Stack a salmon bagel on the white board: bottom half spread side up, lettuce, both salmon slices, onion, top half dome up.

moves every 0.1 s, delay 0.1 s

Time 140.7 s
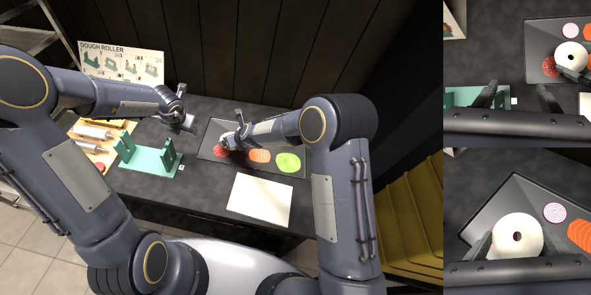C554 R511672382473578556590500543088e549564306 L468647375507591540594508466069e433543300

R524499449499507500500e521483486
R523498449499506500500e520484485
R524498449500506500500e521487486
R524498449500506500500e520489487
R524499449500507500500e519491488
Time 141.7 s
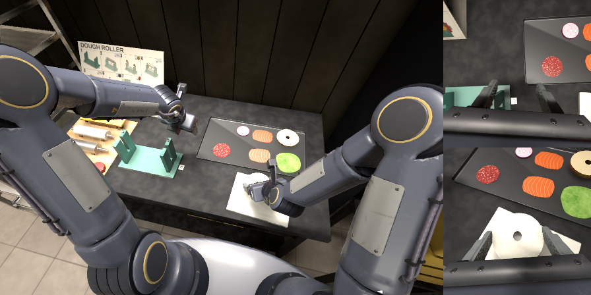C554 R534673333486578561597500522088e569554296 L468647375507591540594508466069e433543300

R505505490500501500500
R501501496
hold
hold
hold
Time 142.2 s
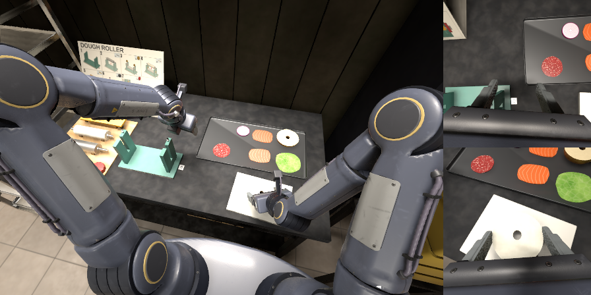C554 R536676327488578561598500520088e570557298 L468647375507591540594508466069e433543300

hold
hold
R500500500
hold
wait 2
R500506498
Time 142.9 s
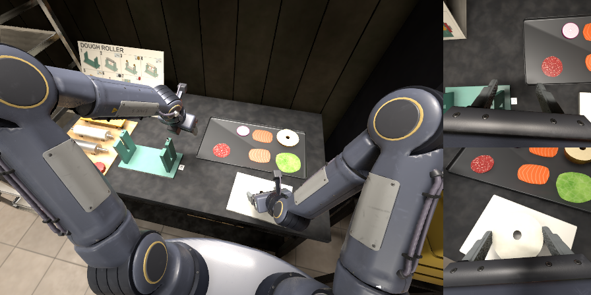C554 R536676327488578561598500520088e570557299 L468647375507591540594508466069e433543300

R500513498
R500516499
R500512500500500500517
hold
hold
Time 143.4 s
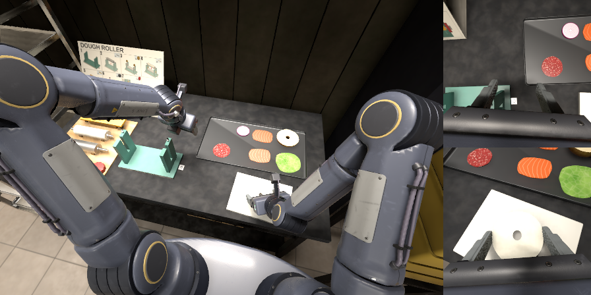C554 R536681327488578561598500520088e570563304 L468647375507591540594508466069e433543300

hold
R500500499
hold
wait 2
R501491499
R502482500500501500500
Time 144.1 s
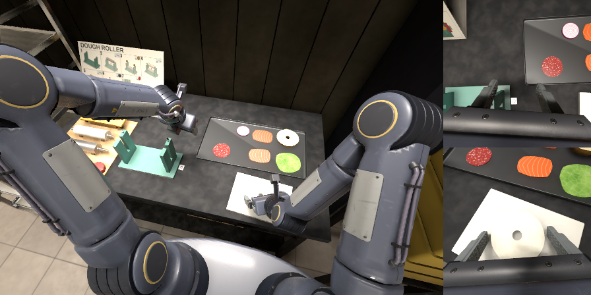C554 R536682327488578561598500520105e570564305 L468647375507591540594508466069e433543300

R506474502500506500500
R511474505500511500496
R515481508499516501500e491477477
R519489510499517500500
R527493516498517500500
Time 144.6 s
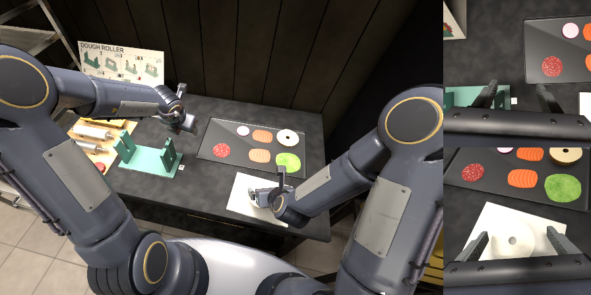C554 R540672329496579561600500506105e569552294 L468647375507591540594508466069e433543300

R534495521498514500496
R538495524497505500500
R537495523497497500496
R531495519498494500500
R521497512499494500496
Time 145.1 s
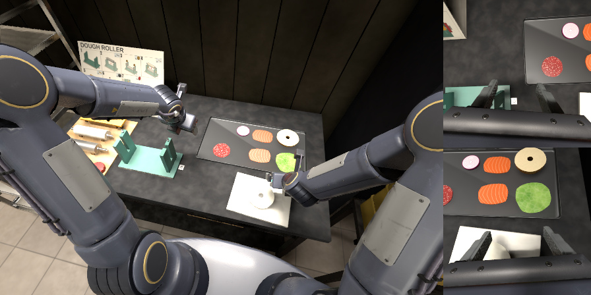C554 R556669340505582558600500491093e574548287 L468647375507591540594508466069e433543300

R509498506
R503498501500499499496
R500499499
R500500499500500500496
R500500499
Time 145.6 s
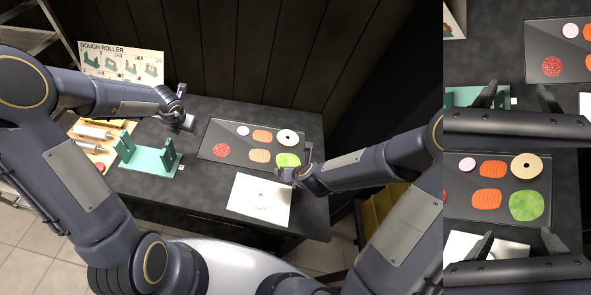C554 R562668343503582557600500496085e578547285 L468647375507591540594508466069e433543300

R500499499500500500496
hold
R500499499500500500496
hold
R500500499500500500496
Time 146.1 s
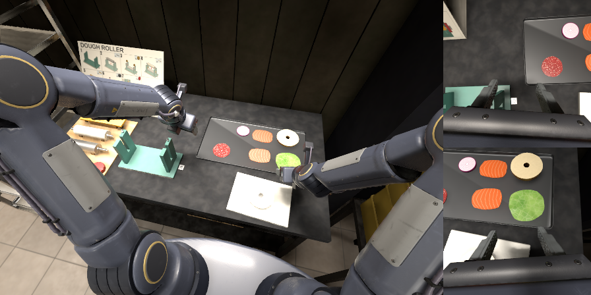C554 R562668343502582557600500496073e578547285 L468647375507591540594508466069e432543300

hold
R500500499500500500496
hold
R500499500501500500496
hold
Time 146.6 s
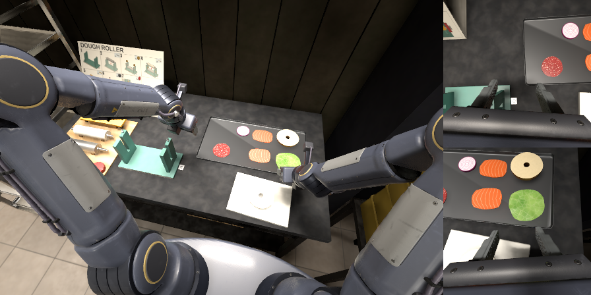C554 R562668343502582557600500496065e578548285 L468647375507591540594508466069e432543300

R500499499500500500496
hold
R500499499500500500496
hold
R500500499500500500496
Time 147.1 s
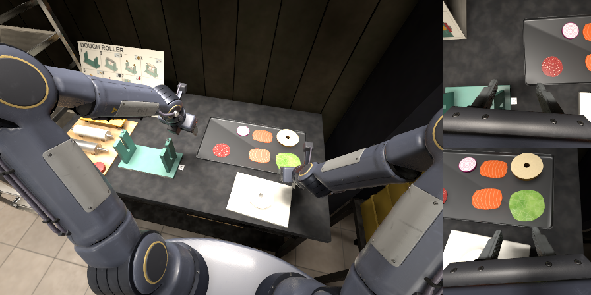C554 R562668343502582557600500496053e578548285 L468647375507591540594508466069e432543300

hold
R500500499500500500496
R501499499
R501499499500500500496
hold
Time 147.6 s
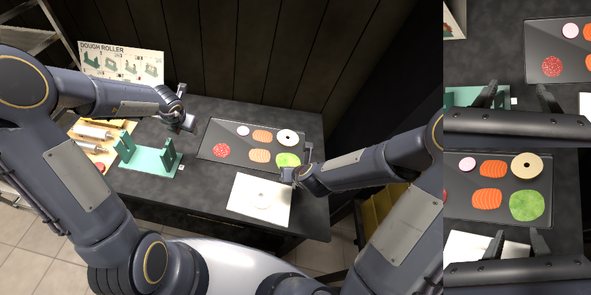C554 R562668343502582557600500496045e578548285 L468647375507591540594508466069e432543300

R500499499500500500496
hold
R500499499500500500496
hold
R500500500500500500496
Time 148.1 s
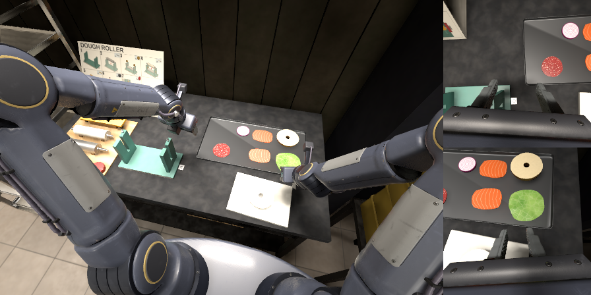C554 R562668343502582557600500496033e578547285 L468647375507591540594508466069e432543300

hold
R500500499501500500496
hold
R500500501500500500496
R498504509
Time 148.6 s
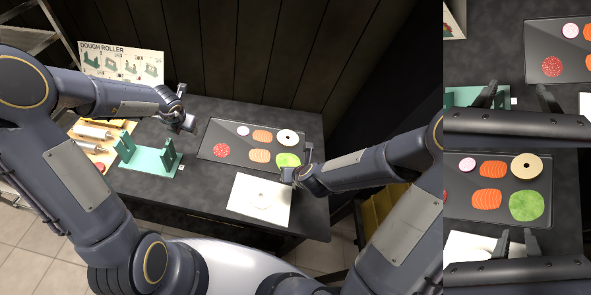C554 R562668343502582557600500496025e578548285 L468647375507591540594508466069e432543300

R497509520
R497515532
R496520541
R495523545
R495523540e486526530
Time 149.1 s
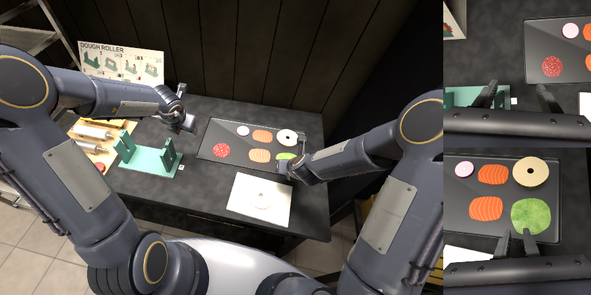C554 R561674356502582557600500496021e575554295 L468647375507591540594508466069e432543300

R497521524e494523523
R499519511e501520516
R501514502501500500500e506514510
R500510500e505510506
Re503505503
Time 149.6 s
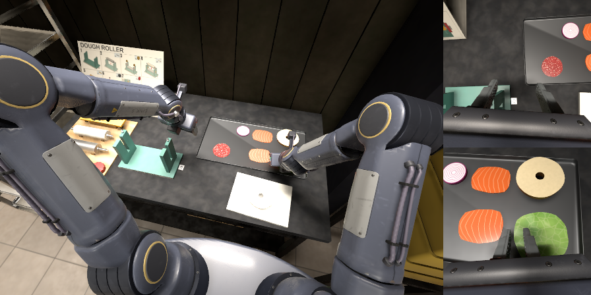C554 R559685368502582557600500496021e572565305 L468647375507591540594508466069e432543300

hold
hold
hold
R500501499500500500497
hold
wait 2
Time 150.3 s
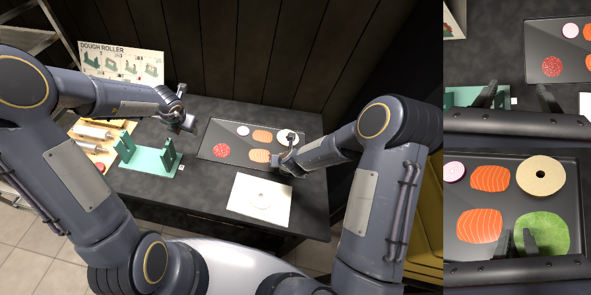C554 R559686368503582557600500496021e573566306 L468647375507591540594508466069e433543300

R500500498500500501497
hold
R499501499500500500497
hold
R499501499499499500497
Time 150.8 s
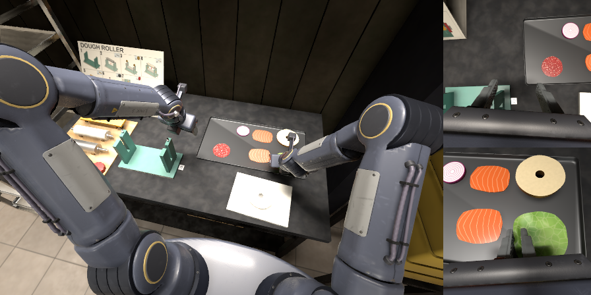C554 R559686368503582558600500496013e573566306 L468647375507591540594508466069e432543300

hold
R500501498500500501497
hold
R500501498500500500497
hold
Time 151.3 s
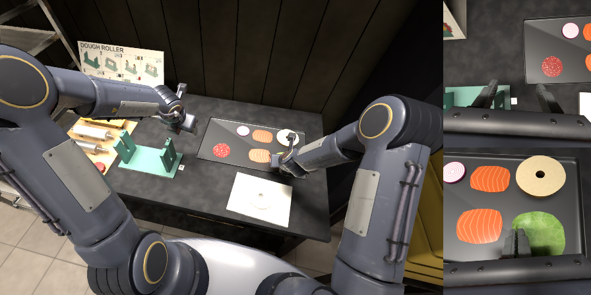C554 R559686368502582558600500496003e574566306 L468647375507591540594508466069e432543300

R500498498499500500504
R502490498
R504482499
R505478499
R504482499
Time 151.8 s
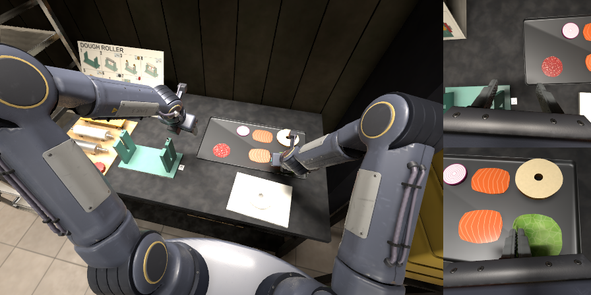C554 R560682368502582557600500496003e572563303 L468647375507591540594508466069e432543300

R503489499
R501496499
hold
hold
R500492499
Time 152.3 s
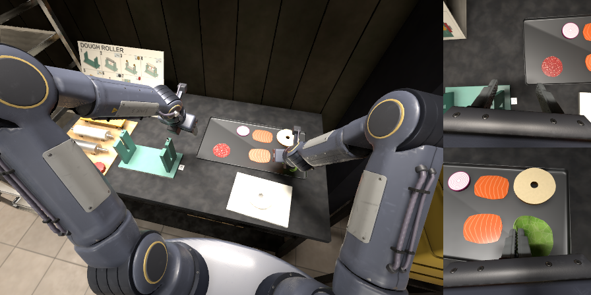C554 R561678368502582557600500496003e571559301 L468647375507591540594508466069e432543300

R500482499
R500468499500499500500
R500459498500498500500
R498454494500497500500
R496456487499497500500
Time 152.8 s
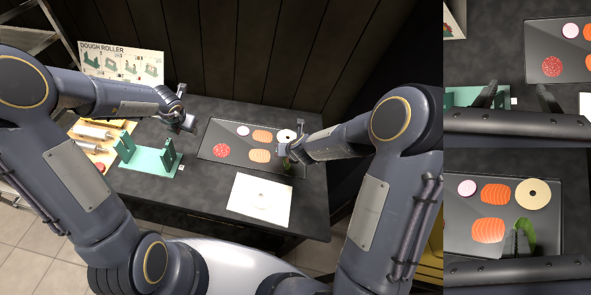C554 R561667367501582557600500498003e565551293 L468647375507591540594508466069e432543300

R492468472499495500500
R488484459499493500500
R487496452498491500500
R485501450498491500500
R485503452498491499500
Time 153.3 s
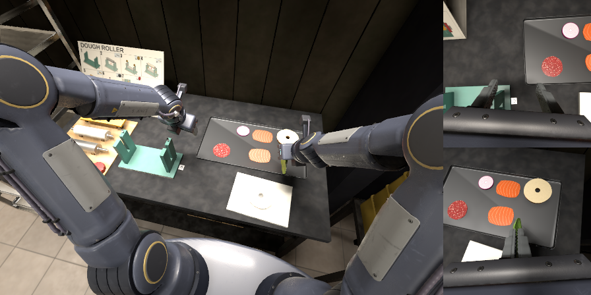C554 R557653353495583555600500508003e563539276 L468647375507591540594508466069e433543300

R487503457498492499500
R490503466499494500500
R494502477499496500500
R497501489
hold
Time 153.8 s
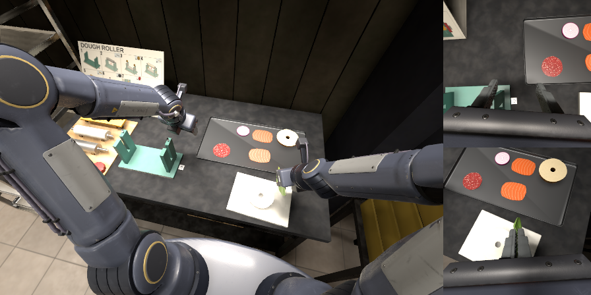C554 R551655334490585552598500520003e571537267 L468647375507591540594508466069e432543300

R500500499
hold
hold
R500499499
hold
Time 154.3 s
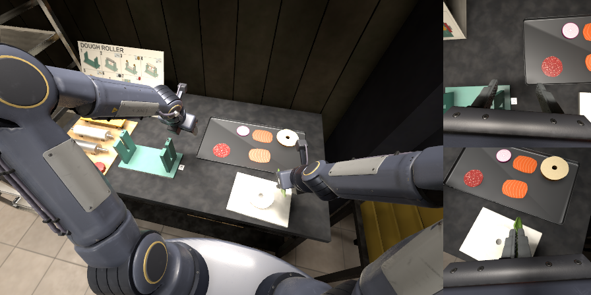C554 R550655333490585552598500520003e571537267 L468647375507591540594508466069e433543300

hold
hold
hold
hold
hold
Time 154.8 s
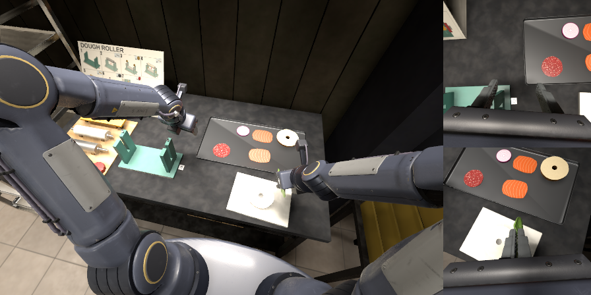C554 R550655333490585552598500520003e570537267 L468647375507591540594508466069e433543300

hold
R495504498e499502507
R488509497e498505514
R484514495e498507519
R482516495e496509522
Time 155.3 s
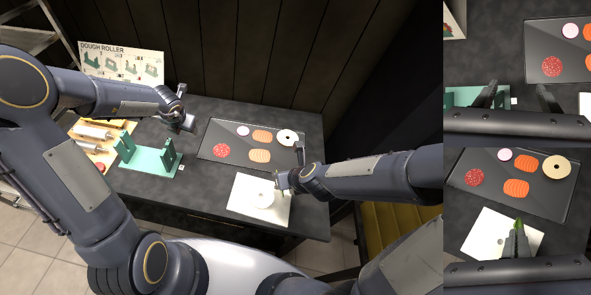C554 R548657332490585552598500520003e570537269 L468647375507591540594508466069e433543300

R481516495e494510524
R481516495e493511525
R482516495e492512525
R482517495e490513525
R483517495e489514525
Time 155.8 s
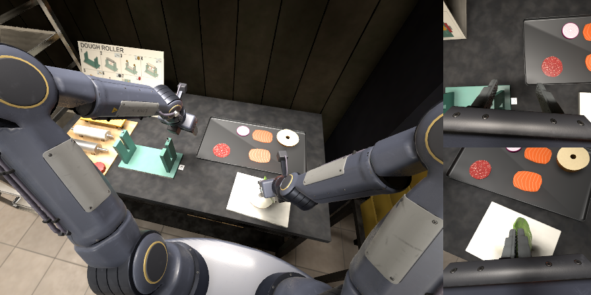C554 R538666330490585552598499520003e566544284 L468647375507591540594508466069e433543300

R484518495e489516525
R484518496e488517525
R484518496e487518524
R485515496e487516520
R488513496500500501528e489514516
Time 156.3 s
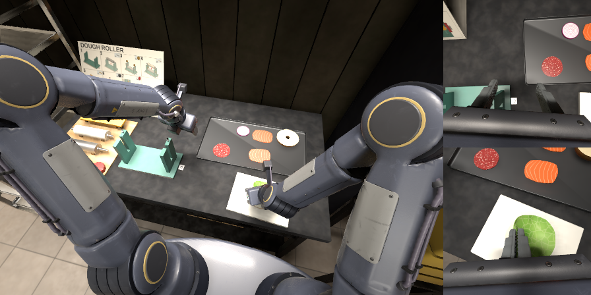C554 R530675328490585552598500520003e561550294 L468647375507591540594508466069e433543300

R493508498
hold
hold
hold
hold
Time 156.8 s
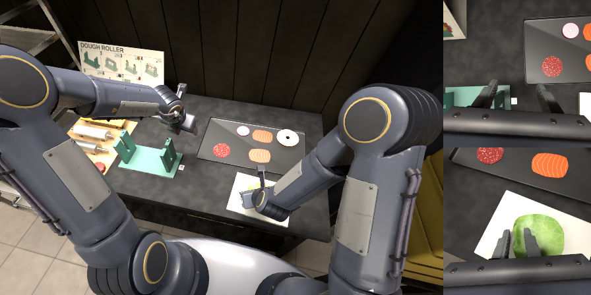C554 R527678328489585552598500520031e557554298 L468647375507591540594508466069e433543300

hold
hold
R501492499
R501485500
R503476506501501500500
R507474515501502500497
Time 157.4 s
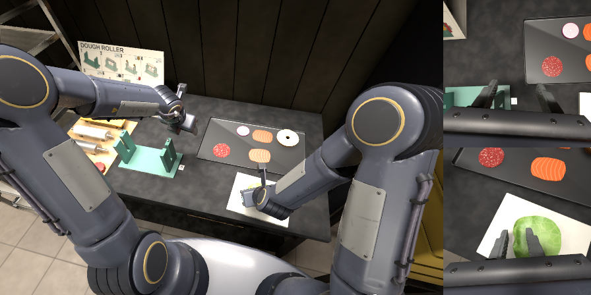C554 R527675328489585552598500520031e558551295 L468647375507591540594508466069e433543300

R511480529502504500500
R515491538503505500500
R516498540503505500500
R515500536503505500500
R511500527503504501497
